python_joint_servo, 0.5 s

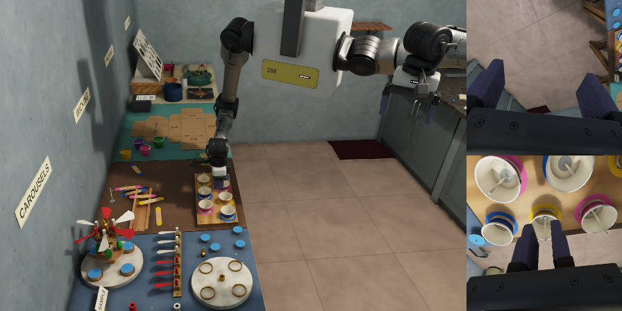R joints -21 15 -19 116 7 -91 79, 240 -197 109, 0 0 -100, -82 -57 0, 19. L joints 147 78 -127 122 109 -100 42, 368 402 627, 0 0 -100, 0 -100 0, 94. Torso joints 598. Base. Camera 1298 408 1000, -76 -39 -53, -47 88 3
right.servo_j([-0.359, 0.270, -0.334, 2.026, 0.123, -1.597, 1.373])
right.gripper.move(0.019)
left.servo_j([2.561, 1.355, -2.220, 2.130, 1.904, -1.747, 0.740])
left.gripper.move(0.094)
torso.move(0.598)
base.move(0.000, 0.000, 0.000)

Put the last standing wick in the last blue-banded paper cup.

right.servo_j([-0.267, 0.423, -0.145, 1.920, 0.364, -1.576, 1.228])
